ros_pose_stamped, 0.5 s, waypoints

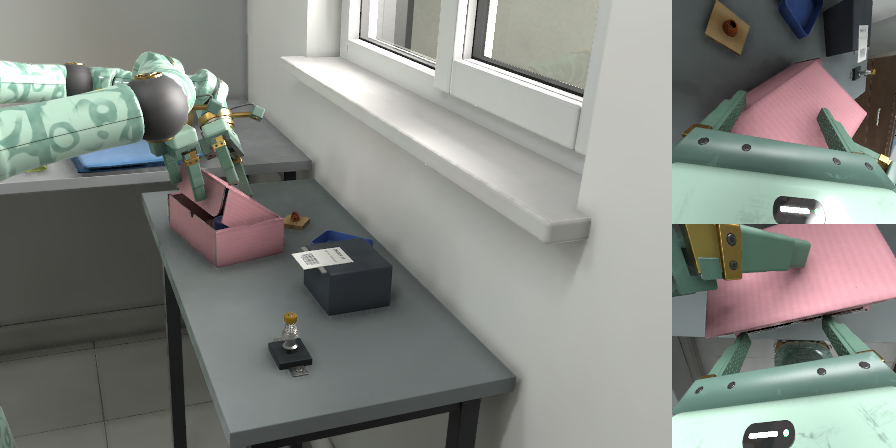R 509 131 876, 21 4 -98, 23 -97 1, 100. L 615 159 857, 16 -65 -74, -42 -72 55, 100. Base. Camera 286 -1178 1345, 34 86 -38, 93 -36 4
right_pose: {position: {x: 0.5091, y: 0.1312, z: 0.8764}, orientation: {x: -0.988, y: -0.115, z: -0.106, w: 0.009}}
right_gripper: {position: 0.0996}
left_pose: {position: {x: 0.6153, y: 0.1594, z: 0.8569}, orientation: {x: 0.916, y: -0.178, z: 0.151, w: 0.328}}
left_gripper: {position: 0.0996}
base: {forward: 0.0000, left: 0.0000, turn_left: 0.000}

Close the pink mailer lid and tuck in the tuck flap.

right_pose: {position: {x: 0.5070, y: 0.1316, z: 0.8650}, orientation: {x: -0.988, y: -0.112, z: -0.106, w: 0.008}}
left_pose: {position: {x: 0.6128, y: 0.1562, z: 0.8513}, orientation: {x: 0.910, y: -0.208, z: 0.160, w: 0.321}}
left_gripper: {position: 0.0995}
base: {forward: 0.0000, left: 0.0001, turn_left: 0.000}
